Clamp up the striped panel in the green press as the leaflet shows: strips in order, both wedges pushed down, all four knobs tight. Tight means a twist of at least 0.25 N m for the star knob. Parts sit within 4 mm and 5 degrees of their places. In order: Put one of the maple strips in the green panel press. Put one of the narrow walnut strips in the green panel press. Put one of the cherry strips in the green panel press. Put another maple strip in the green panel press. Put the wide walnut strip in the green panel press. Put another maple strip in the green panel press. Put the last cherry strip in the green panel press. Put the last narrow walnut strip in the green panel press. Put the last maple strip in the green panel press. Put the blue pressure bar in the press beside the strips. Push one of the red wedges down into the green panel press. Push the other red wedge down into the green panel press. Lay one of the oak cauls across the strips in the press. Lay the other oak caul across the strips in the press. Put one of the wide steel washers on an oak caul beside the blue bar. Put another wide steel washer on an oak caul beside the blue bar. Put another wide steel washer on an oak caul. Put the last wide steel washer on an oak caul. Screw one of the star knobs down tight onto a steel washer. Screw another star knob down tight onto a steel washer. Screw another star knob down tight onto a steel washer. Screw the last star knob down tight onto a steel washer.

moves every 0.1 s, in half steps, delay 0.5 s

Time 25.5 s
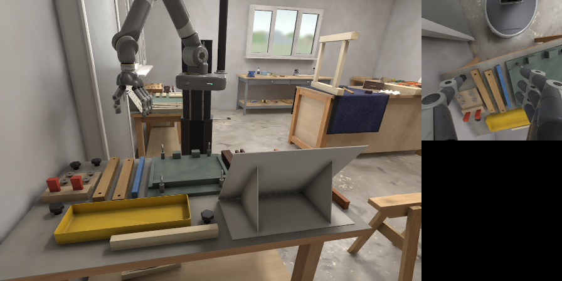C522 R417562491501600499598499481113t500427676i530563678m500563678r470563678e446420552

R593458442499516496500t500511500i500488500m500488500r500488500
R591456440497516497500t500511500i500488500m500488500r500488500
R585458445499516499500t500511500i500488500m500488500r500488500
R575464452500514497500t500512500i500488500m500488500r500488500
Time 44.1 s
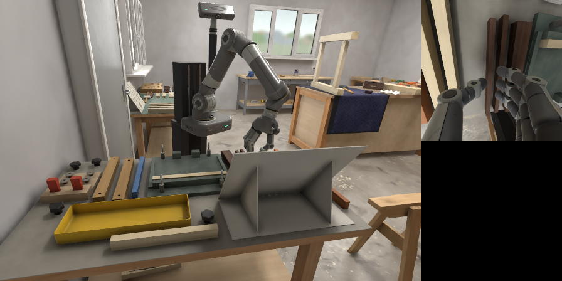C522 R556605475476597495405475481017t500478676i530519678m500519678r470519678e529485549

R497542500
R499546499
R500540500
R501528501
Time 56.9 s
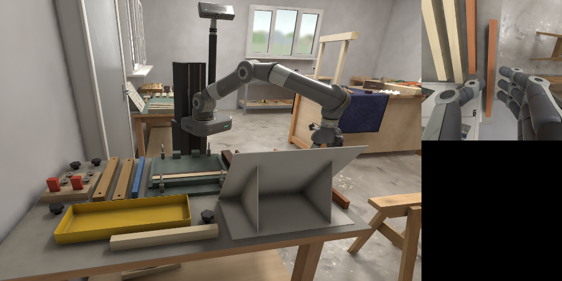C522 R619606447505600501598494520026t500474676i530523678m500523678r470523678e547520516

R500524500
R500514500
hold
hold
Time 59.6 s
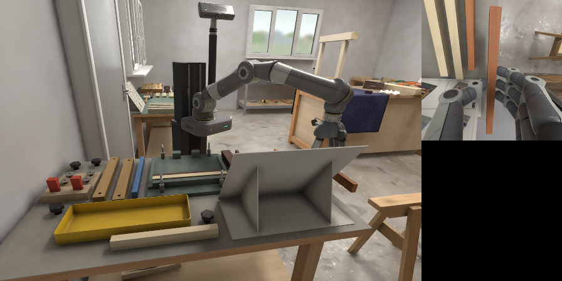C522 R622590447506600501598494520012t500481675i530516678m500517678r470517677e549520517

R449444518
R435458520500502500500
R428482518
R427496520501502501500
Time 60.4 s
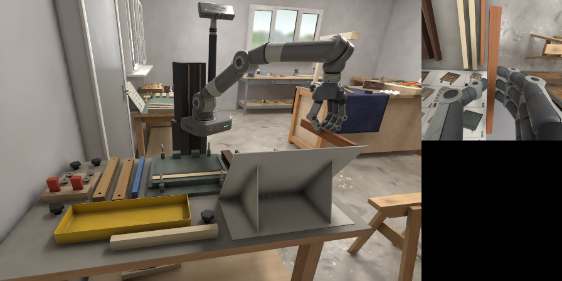C522 R610565452506600501598494519012t500481675i530516678m500517678r470517677e540505524

R391534501501540501500
R392536499501542501500
R392536499501544501500
R392536499500544500500
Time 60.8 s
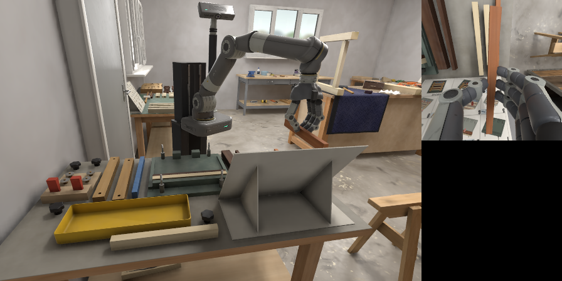C522 R585568455506600500600494503012t500481675i530516678m500517678r470517677e525490534

R392536499500544500500
R392534499501544501500
R393536497500544503500
R394538498499544501500
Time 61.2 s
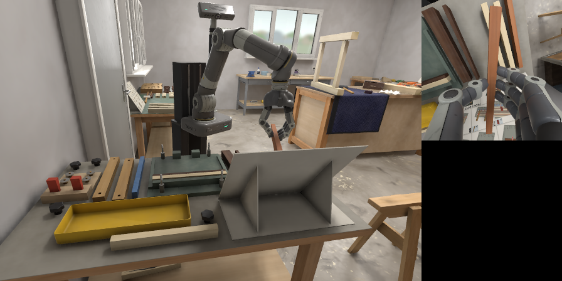C522 R561577455506600499595494469012t500481675i530516678m500517678r470517677e515484541

R392536499500544500500
R390536499501544501500
R392538499501542501500
R394536498500542500500
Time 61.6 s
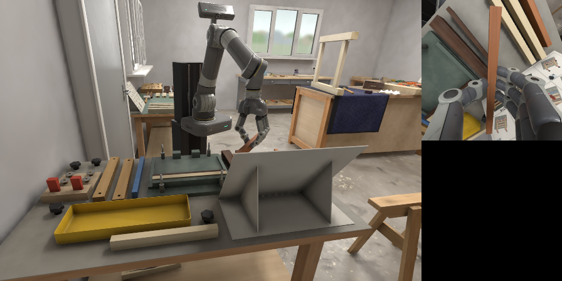C522 R536586454505600497579494439012t500481675i530516678m500517678r470517677e508480545

R394536498499544501500
R392538499500544503500
R411530499500536500500
R435522499500526500500
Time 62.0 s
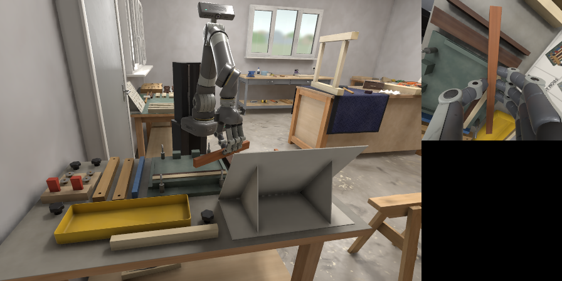C522 R515593454504600496557495418012t500481675i530516678m500517678r470517677e503480545

R460512501499516501500
R479506500499510501500
R489502499
R494500500
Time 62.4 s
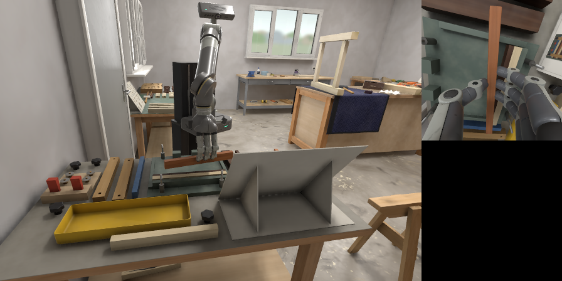C522 R492601454503600495528495404012t500481675i530516678m500517678r470517677e500481541

hold
hold
R500500500
hold
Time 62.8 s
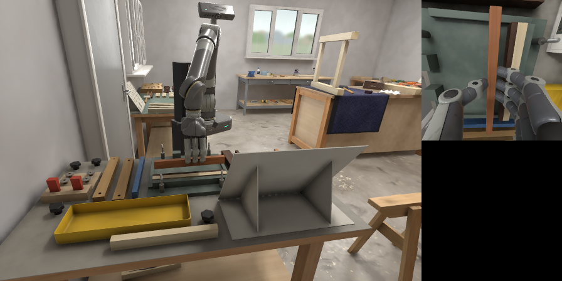C522 R486603454502600495520494402012t500481675i530516678m500517678r470517677e499481540

R500500500501502501500
hold
R500498500500500500500
R500498500
hold
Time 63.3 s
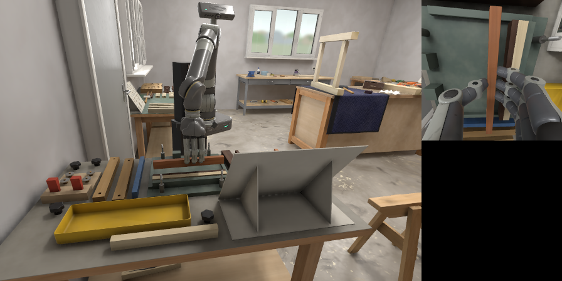C522 R486603454502600495520495402012t500481675i530516678m500517678r470517677e499481540

R500512500500500503500
R497532500498500507500
R497538500498500507500
R499530501498500504500
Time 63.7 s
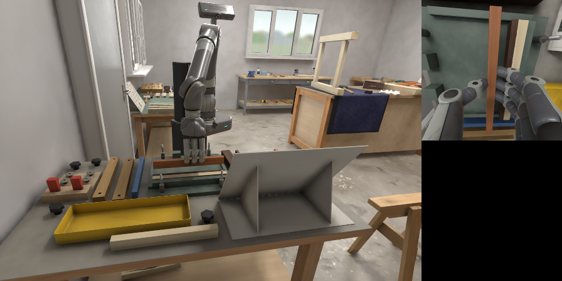C522 R486603454501600495519495402012t500481675i530516678m500517678r470517677e499482539

R501516501
R507510502499500501500
R506510500500500497500
R500514500502500493500
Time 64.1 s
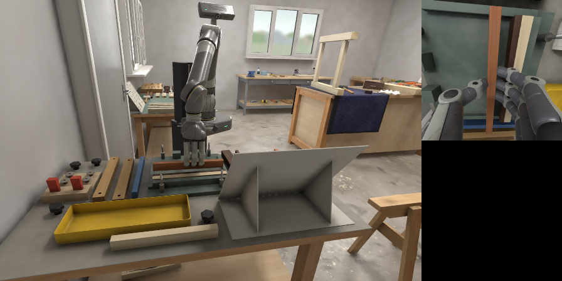C522 R485610453497600494519495402012t500481675i530516678m500517678r470517677e501483537

R497512500502500493500
hold
R501500501499500499500
R500500500
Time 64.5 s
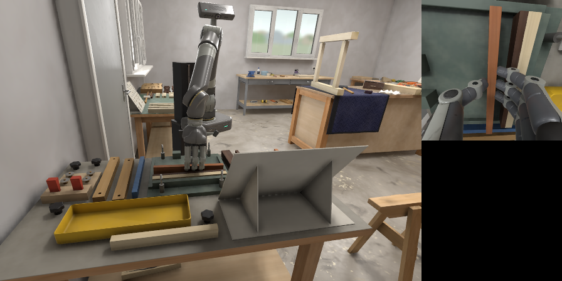C522 R486612454498600494520494402012t500481675i530516678m500517678r470517677e501484535

Rt500522490i500488496m500488495
R499500501t500511496i500494498m500494498r500494498
R497500503499500499500t500499500i500500499m500500501r500501500
R496500504493500498500t500498500i500501500m500501500r500502500
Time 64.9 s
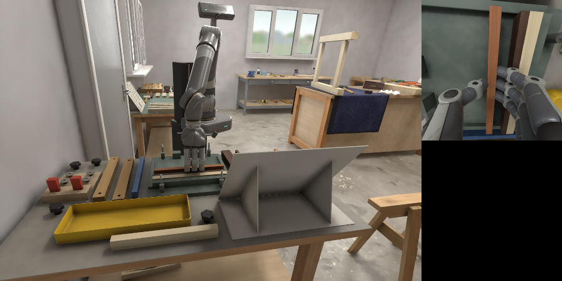C522 R486614454501600494519494402012t500481675i530516678m500517678r470517677e500484534

R493500507482500498500t500497500i500503500m500503500r500503500
R491498508475500496500t500497500i500503500m500504499r500503500
R488498508472500493500t500491500i500510500m500510500r500508500
R490498506471500494500t500488500i500512500m500512500r500512500
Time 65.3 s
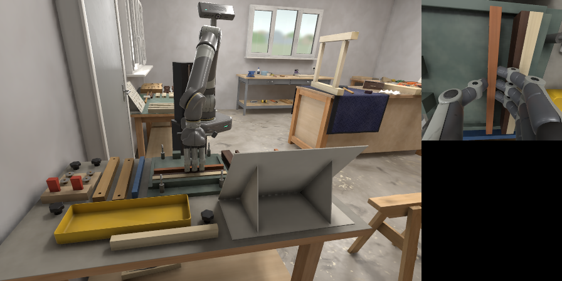C522 R486614454502600494519494402014t500480675i530517678m500517678r470518678e500484535

R490498506471500494500i500510500
R491498508473500494500
R491500505478500496500m500502500
R493500504480500496500m500501500
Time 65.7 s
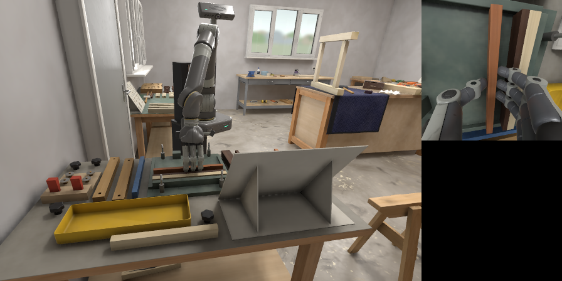C522 R484614455505597477519477405024t500476675i530522678m500523678r470522678e496480542

R496500493486500499500
R500498476492500500500
R506498462
R510500457
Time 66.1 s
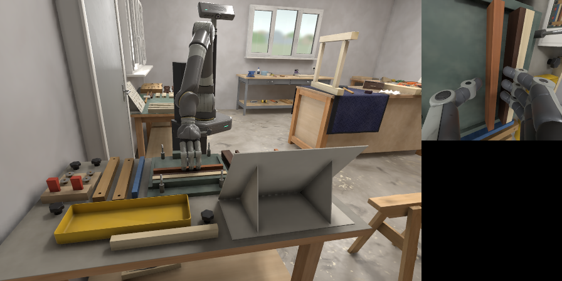C522 R482613456509590458518457411042t500466675i530532678m500532678r470532678e490478550

R509500459t500499500
R506500468
R502498482
hold
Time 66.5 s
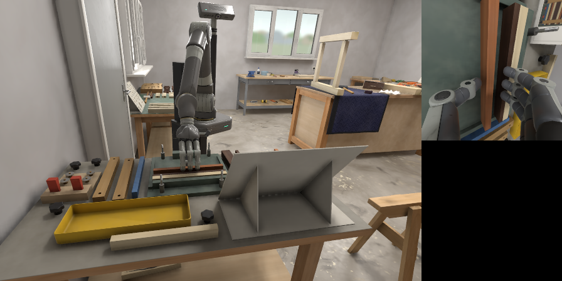C522 R482613451509587452517451415043t500466675i530532678m500532678r470532678e487478548

Rt500500501
Rt500501501
hold
Rt500502500
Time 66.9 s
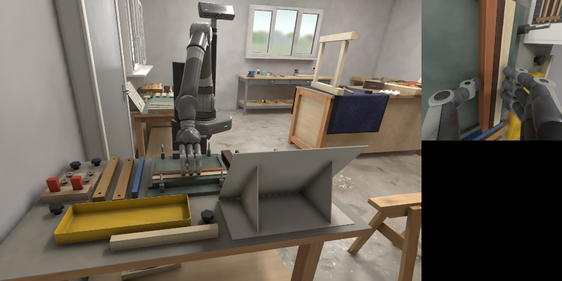C522 R483613444509587452517451414045t500464675i530532678m500532678r470532678e488480543

Ri500498500m500498500r500498500
R500498503t500501499i500495500m500495500r500496500
R500496506
R500496506i500495500m500495500r500496500
Ri500495500m500495500r500496500
Rr500496500
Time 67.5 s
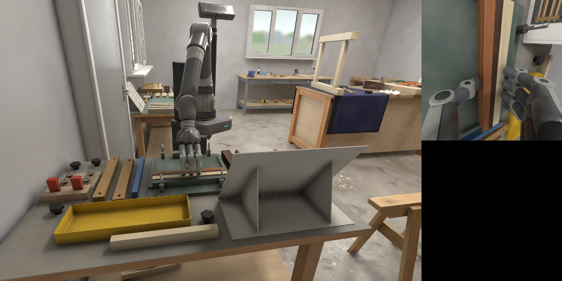C522 R483613444509587452517451415044t500464676i530531678m500531678r470531678e488480543

Rt500502500i500499500m500499500r500501500
Rt500510498i500497499m500496499r500497499
Rt500504500i500499500m500499500r500498500
R500496500t500503501r500498501
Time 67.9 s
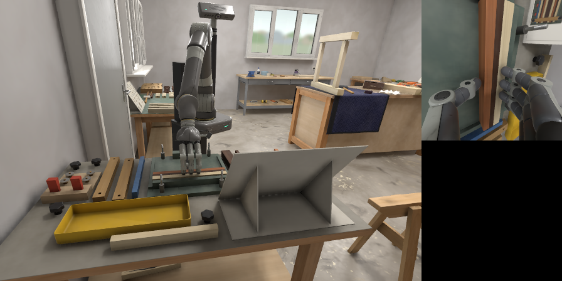C522 R483612445509587452517451415037t500465675i530526678m500526678r470527678e488479544

R500488500t500502500i500499500m500499500r500500501e500488500
R501476499t500503499e499476499
R500466497t500505499i500497500m500497500r500498500e499466499
R499456499r500498499e503460503
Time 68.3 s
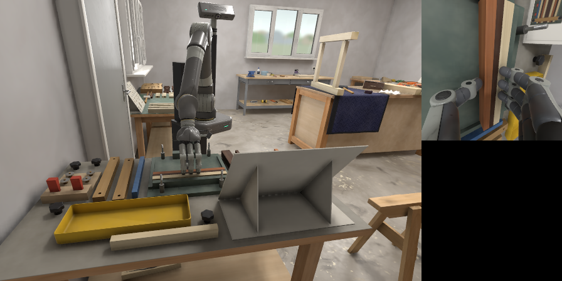C522 R483612445509587452517451415030t500470675i530523677m500522678r470524677e488479544

R500448500i500499500m500499500e505456509
R500452500t500504499r500497499e502458506
R500460500t500501501i500503501m500503501r500501501e500460500
R500464500m500503500e499460499
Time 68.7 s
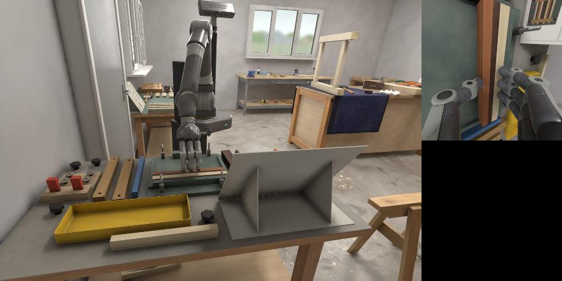C522 R483606445509587452517451415026t500472675i530521678m500521678r470523678e488475545

R500462500e500460500
R499462501i500501500r500501500e499462499
R500462500m500501500e500460500
R500462500e500460500
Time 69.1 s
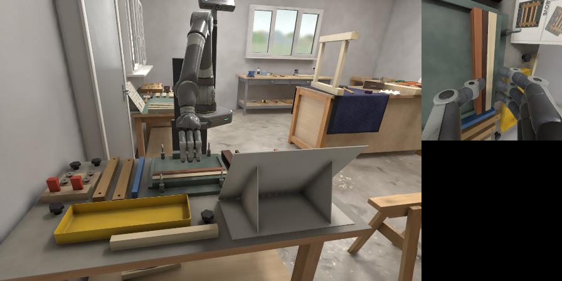C522 R483595445509587452517451415024t500475675i530522678m500521678r470522678e489465546

R500460500e500460500
R500460500e500460500
R500462500e500460500
R500460500e500460500
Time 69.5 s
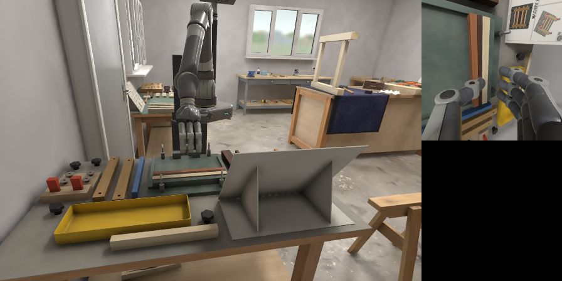C522 R483587445509587452517451415026t500474676i530523678m500523678r470523678e489456546

R500460500e500460500
R500462500e500460500
R500470500e498464494
R500480500e495470491
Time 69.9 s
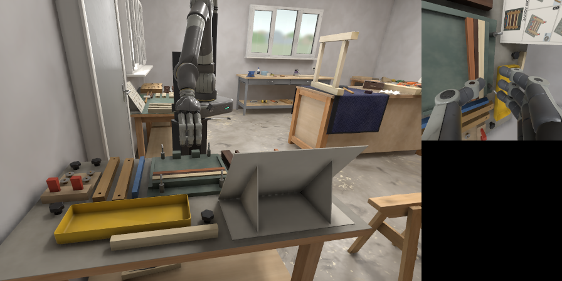C522 R483579445509587452517451415026t500474676i530523678m500523678r470523678e489447546

hold
hold
hold
hold
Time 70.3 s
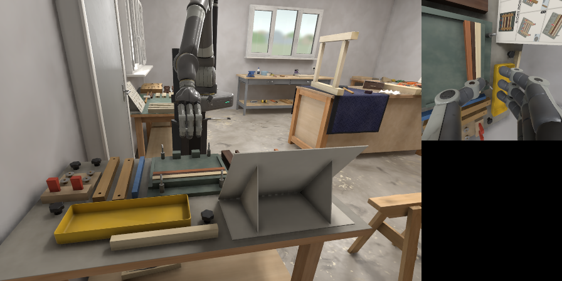C522 R483570445509587452517451415026t500474676i530523678m500523678r470523678e489439545

hold
R504498499508500500500
R506498498518498502500
R506500498522498504500
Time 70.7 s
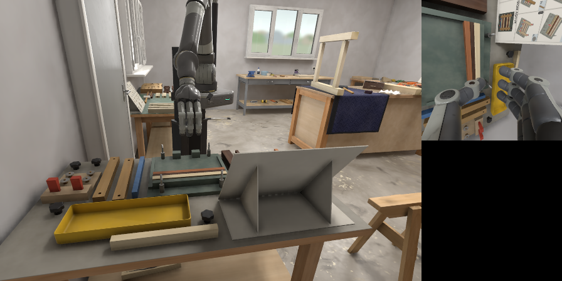C522 R483570445509587452517451415026t500474676i530523678m500523678r470523678e488437544

R504500496524500506500
R530502495531496507500
R567508494541488509500
R594514494533484510500
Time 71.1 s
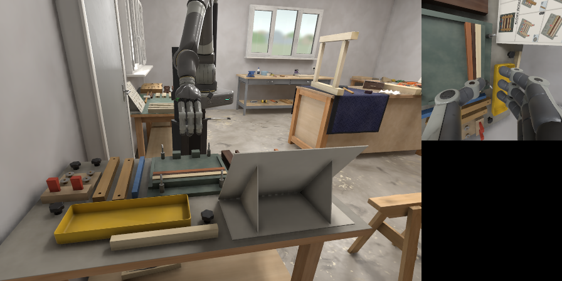C522 R484570445509590458518457412026t500474676i530523678m500523678r470523678e491438543

R606516496519484507500
R610516501507482502500
R610516501503480500500
R612516497501480501500
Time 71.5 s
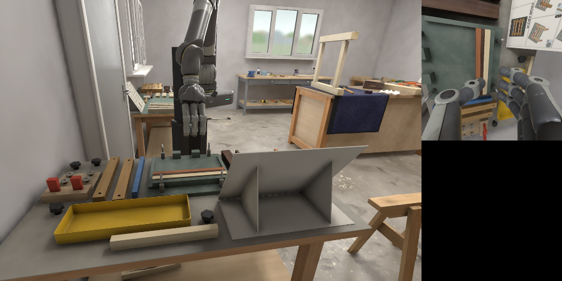C522 R491571445506598480524480405026t500474676i530523678m500523678r470523678e501442534

R611516498501480501500
R610516501503482500500
R609516499501482499500
R611516498500480500500
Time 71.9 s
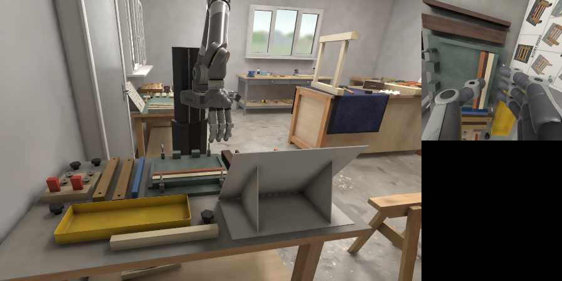C522 R518575444504599490539490409026t500474676i530523678m500523678r470523678e511446530

R611516498501480501500
R609516499503482500500
R609516499501482499500
R609516499500480500500
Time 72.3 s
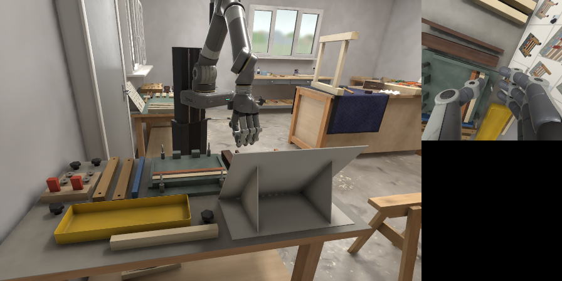C522 R540578444504600492551491414026t500474676i530523678m500523678r470523678e520450527

R612516499501480501500
R602516497501484501500
R588514499500486500500
R555508502499490499500
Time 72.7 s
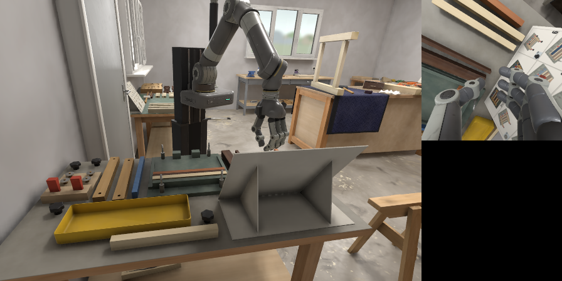C522 R565582444504600495563493423026t500474676i530523678m500523678r470523678e531457523

R520502501
hold
hold
hold
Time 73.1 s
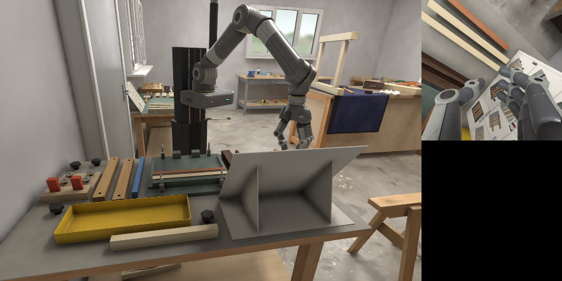C522 R588585444503600497573495432026t500474676i530523678m500523678r470523678e541467520

B500500496
B500500486
B500500473
R496500496 B500500460
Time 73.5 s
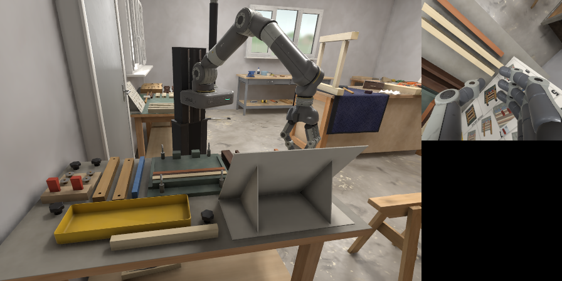C522 R590586444504600496574495433026t500474676i530523678m500523678r470523678e542468520

B500500450
B500500441
R497498500 B500500434
B500500429
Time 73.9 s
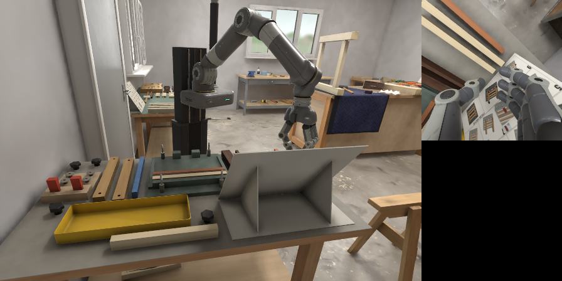C522 R582586438504600496570494429026t500474676i530523678m500523678r470523678e539468518

B500500427
B500500427
B500500429
B500500434
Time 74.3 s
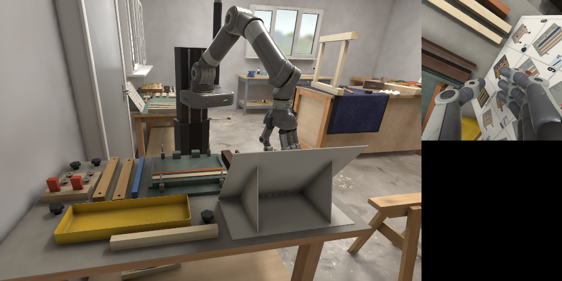C522 R555586424503600495557494418026t500474676i530523678m500523678r470523678e525468509

B500500440
B500500448
R503500500 B500500459
B500500471
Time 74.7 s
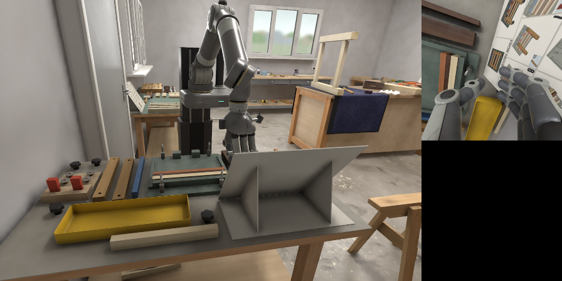C522 R511586411502600495535494406026t500474676i530523678m500523678r470523678e506468501

B500500484
R504500502 B503500495
B513500500
B527500501
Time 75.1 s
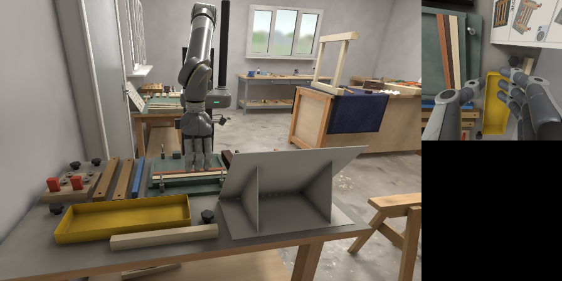C522 R484586409501600495521494402026t500474676i530523678m500523678r470523678e491468498

R499504493 B536500501
B533500501
B519500501
hold
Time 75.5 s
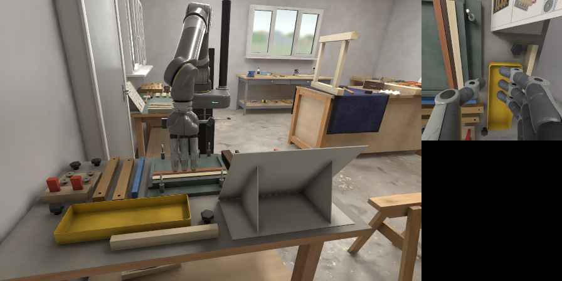C522 R482585406501600494519494402026t500474676i530523678m500523678r470523678e489468496

hold
hold
hold
hold
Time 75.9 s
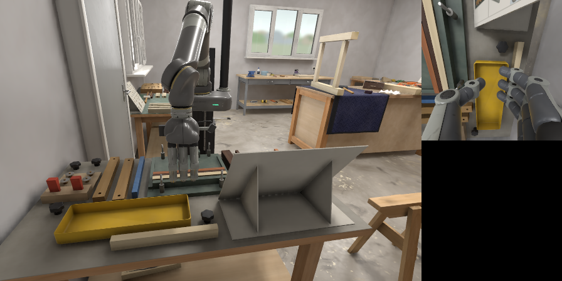C522 R483586393501600495519495402026t500474676i530523678m500523678r470523678e490468483

hold
R500514479
R500532455
R499548436
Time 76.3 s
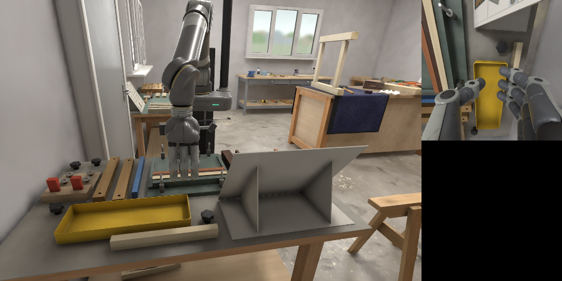C522 R483586393501600495519494402026t500474676i530523678m500523678r470523678e490468483

R499552426
R497552425
R497550428
R499540445
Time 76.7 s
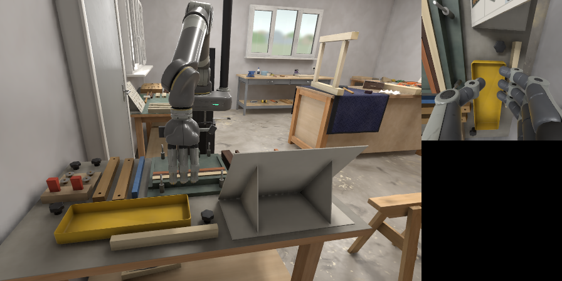C522 R483589389501600495519495402026t500474676i530523678m500523678r470523678e490473479

R499526463
R500512479
R499506487
R499502493500500500500
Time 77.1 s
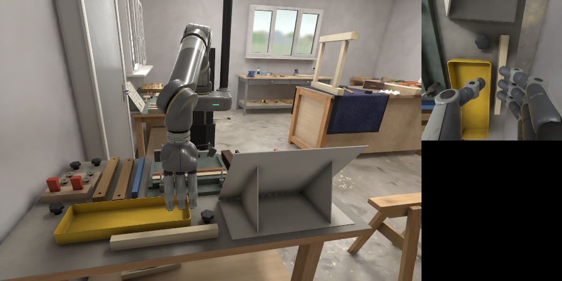C522 R483601373501600496519496402026t500474676i530523678m500523678r470523678e488496468

hold
hold
hold
hold
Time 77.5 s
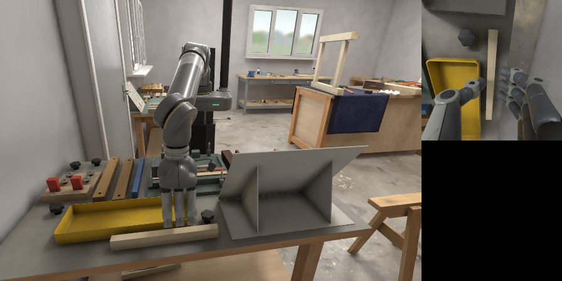C522 R483604367501600495519495402026t500474676i530523678m500523678r470523678e487506465

hold
R500522497
R500544497
R500550497
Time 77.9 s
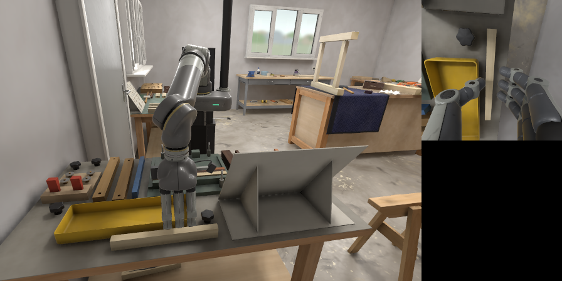C522 R483605367501600495519495402026t500474676i530523678m500523678r470523678e487507465

R500540497
R500528500
R500518500
R500514497
R502512496
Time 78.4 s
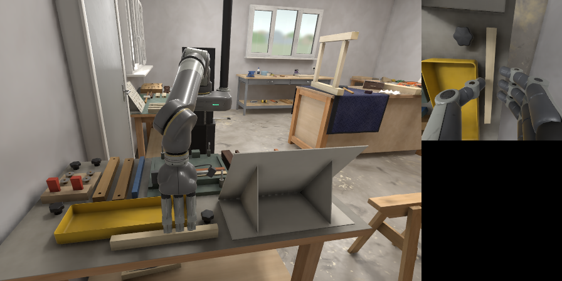C522 R483612366501600495519495402026t500474676i530523678m500523678r470523678e487513463

R501506499
R500502500
hold
hold
